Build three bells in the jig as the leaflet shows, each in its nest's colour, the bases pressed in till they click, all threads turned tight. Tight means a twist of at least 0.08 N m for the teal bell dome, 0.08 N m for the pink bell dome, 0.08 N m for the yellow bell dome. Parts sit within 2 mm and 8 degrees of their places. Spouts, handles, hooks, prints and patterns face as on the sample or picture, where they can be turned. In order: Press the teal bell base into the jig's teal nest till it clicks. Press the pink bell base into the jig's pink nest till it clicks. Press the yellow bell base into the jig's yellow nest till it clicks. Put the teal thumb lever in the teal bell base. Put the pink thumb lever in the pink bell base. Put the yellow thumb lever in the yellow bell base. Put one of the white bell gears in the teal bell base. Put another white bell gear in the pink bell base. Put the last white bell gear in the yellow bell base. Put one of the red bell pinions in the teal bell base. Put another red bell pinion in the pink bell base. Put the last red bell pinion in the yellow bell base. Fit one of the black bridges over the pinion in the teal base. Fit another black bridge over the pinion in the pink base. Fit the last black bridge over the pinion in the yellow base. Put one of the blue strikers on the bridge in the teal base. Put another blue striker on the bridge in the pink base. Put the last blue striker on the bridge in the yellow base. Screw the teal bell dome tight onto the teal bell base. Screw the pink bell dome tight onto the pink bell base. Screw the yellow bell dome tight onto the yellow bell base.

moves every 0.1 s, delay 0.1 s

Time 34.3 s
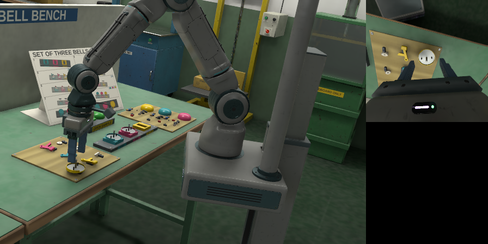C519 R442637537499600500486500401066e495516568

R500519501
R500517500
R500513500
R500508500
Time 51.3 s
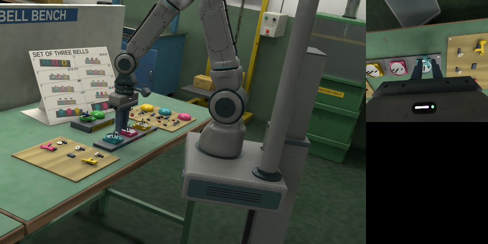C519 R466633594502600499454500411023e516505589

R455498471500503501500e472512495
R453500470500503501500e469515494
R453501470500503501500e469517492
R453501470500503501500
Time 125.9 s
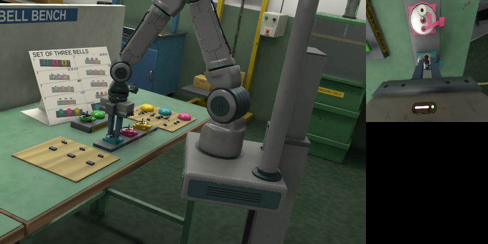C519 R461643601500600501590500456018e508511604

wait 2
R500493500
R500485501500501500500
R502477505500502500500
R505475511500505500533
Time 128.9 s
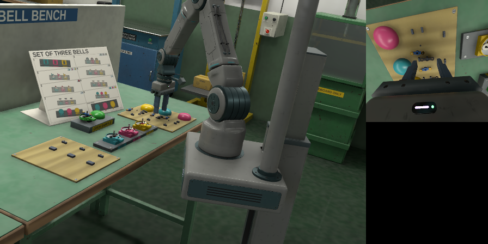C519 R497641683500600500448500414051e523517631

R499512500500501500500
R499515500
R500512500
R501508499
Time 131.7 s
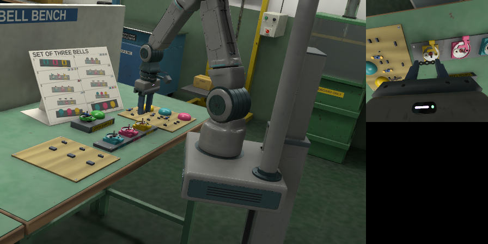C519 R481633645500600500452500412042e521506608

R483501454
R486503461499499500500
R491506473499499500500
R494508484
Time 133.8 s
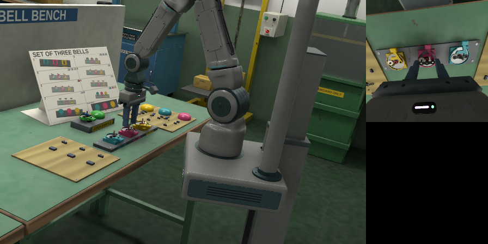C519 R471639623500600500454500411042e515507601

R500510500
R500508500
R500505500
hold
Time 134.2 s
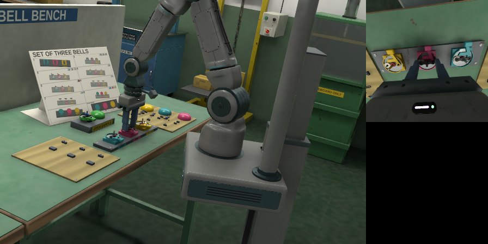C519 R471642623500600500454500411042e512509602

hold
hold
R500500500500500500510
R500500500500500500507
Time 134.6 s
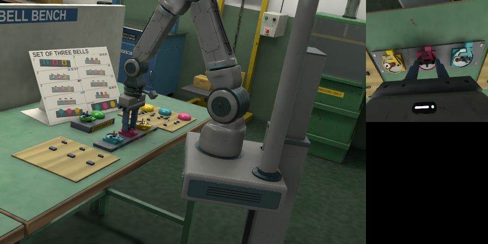C519 R471642623500600500454500411045e511509602

hold
hold
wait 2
R500493500
R500484501500499500500
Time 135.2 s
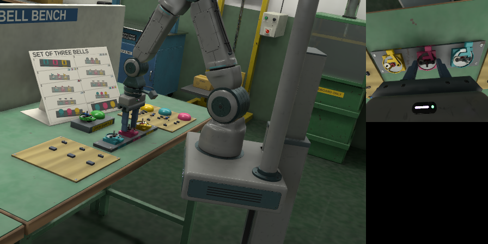C519 R471642623500600500454500411049e511509602

R500476506501497500500
R501475513501493499471
R501481529503483498500
R501489545504474497500
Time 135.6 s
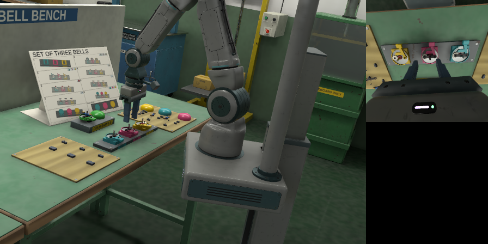C519 R472633626501600501461501408031e517506600

R501496555505469496500
R502499558505468495500
R502500559505467495500e496510528
R502500559505467494500
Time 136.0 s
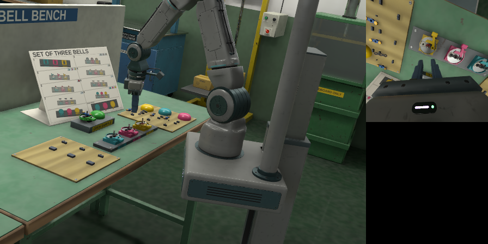C519 R474632648505600509503508400020e518507607

R502500559504467493500
R502501558504467492500
R501503557504467492500
R502507554503467491500
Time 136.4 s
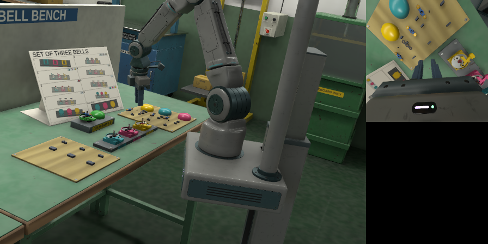C519 R476632672509598516548510413020e517512619

R501514544503467491500
R501521532503469490500
R500522517502475492500
R499517507502482494500
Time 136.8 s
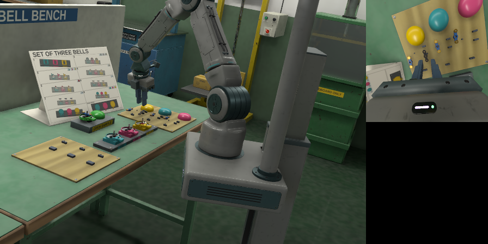C519 R477638688514596524582503442020e514519629

R500509502501491497500
R500503500
hold
hold
hold
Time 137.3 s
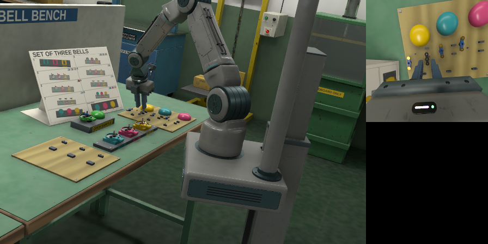C519 R477641689515595526588500452020e512522632

hold
R500500499
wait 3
R501506502500499500500
R502512503
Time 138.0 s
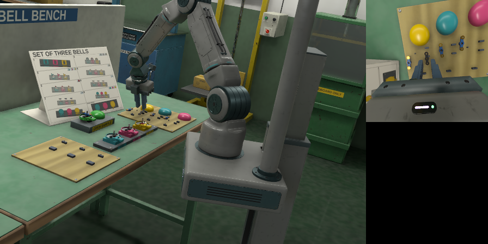C519 R477641689515595526588500452020e512522631

R503515504
R502512503
R501507502
R500504501
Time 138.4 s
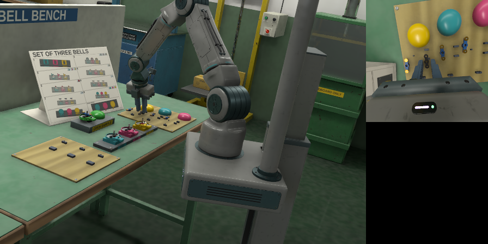C519 R478646690514595526588500453020e510525634

hold
hold
R500500500500500500486
hold
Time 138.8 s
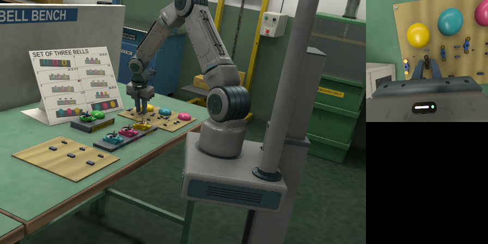C519 R478647691514595527588500453020e510525634

hold
hold
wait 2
R500496500
R500491499
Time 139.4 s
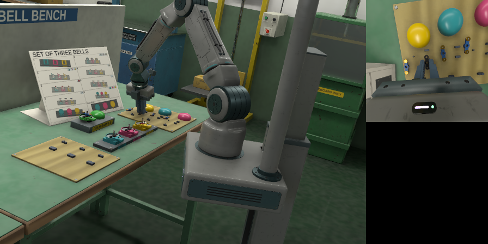C519 R478647691514595527588500453011e510525634

R500485499
R500481498
R501476495498500501500
R502474487496500502500
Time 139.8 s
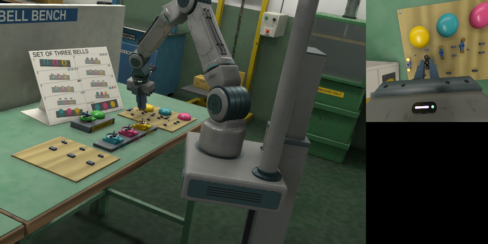C519 R478641690514595526588500453011e512523632

R504478476494500503500
R505485464493499503500
R507492453492499503500
R508496446492499503500
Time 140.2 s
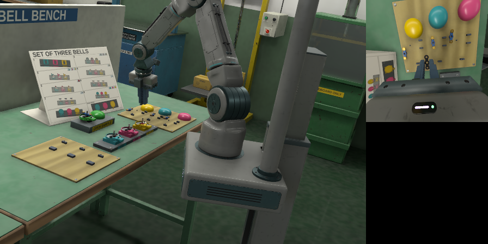C519 R479633679510598519589500454011e519516627

R509499442492499503500
R509501442492499503500
R508502447492499503500
R506503454492499503500
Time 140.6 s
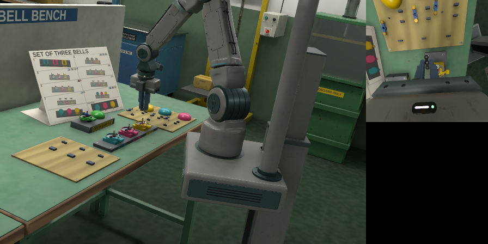C519 R481633656505599509589500455011e525509618

R504505468493499503500
R503507481494500503500
R501506493
hold
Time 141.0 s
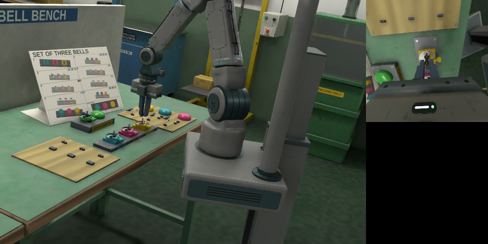C519 R482635644500600500589500455011e528507616

hold
R500500500
hold
R500501500
R500503500500499500500
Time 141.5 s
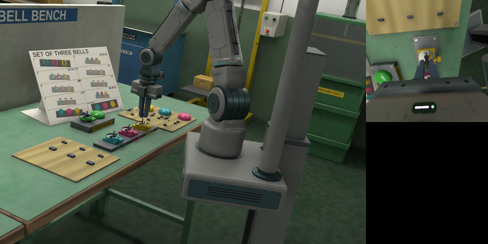C519 R482636644500600500589500455011e528508616

R500505500
R500506500
R500505500
R500504500
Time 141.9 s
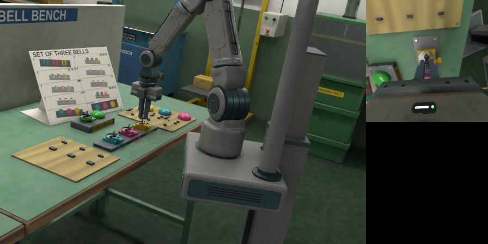C519 R482638644500600500590500456011e527508617

hold
R500501500
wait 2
R500502500
R500505500
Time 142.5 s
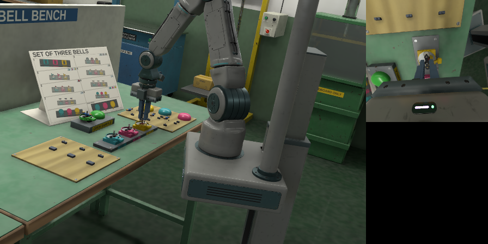C519 R482638644500600500590500456011e526509618

R500508500
R500509500
R500507500
R500505500
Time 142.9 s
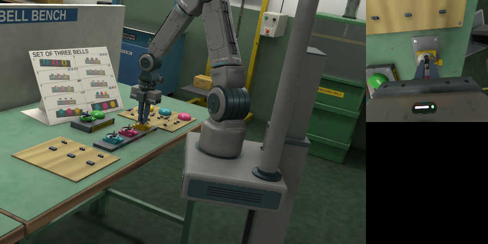C519 R482641644500600500590500456011e525510620

hold
hold
hold
R500500500500500500510
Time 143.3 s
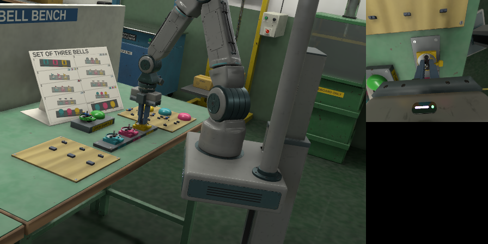C519 R482643644500600500590500456011e524511620

R500500500500500500507
hold
hold
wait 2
R500493500
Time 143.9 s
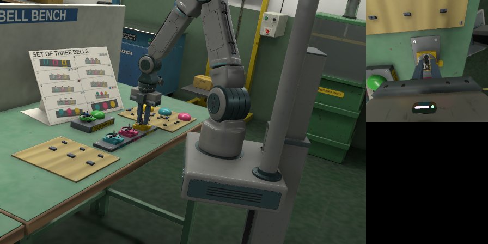C519 R482643644500600500590500456018e524511620

R500485501
R502477504500504500500
R505475510500510500532
R511480523500522500500
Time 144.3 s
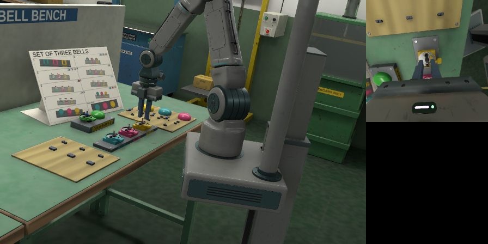C519 R483636645500600500588500453018e527508618

R517488536500533500500
R522496546500540500500
R524499549500541500500
R524500551500542500500
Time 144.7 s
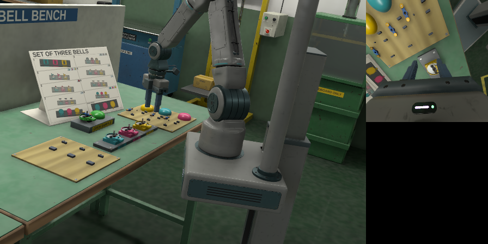C519 R491632659500600500558500419050e531507617

R524501550500542500500
R522505546500542499500e500511521
R519510539500542499500e497512522
R515516531500542500500e492513520
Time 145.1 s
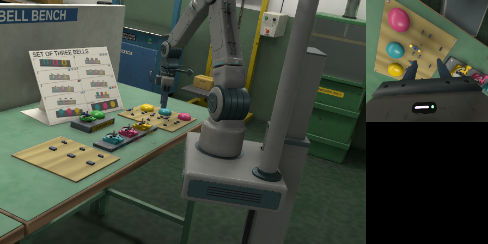C519 R501633678500600500503500400050e532510624

R511520522500540500500e488513517
R506520512501533500500
R503516506501525500500
R500509501500514500500
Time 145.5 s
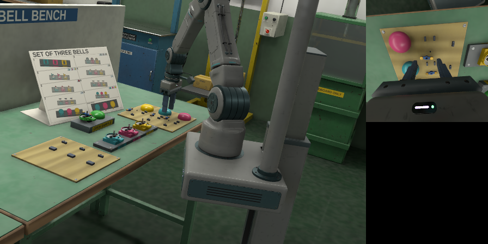C519 R505640686500600500453500412050e528516632

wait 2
R500500500
hold
R500504500
R500509500
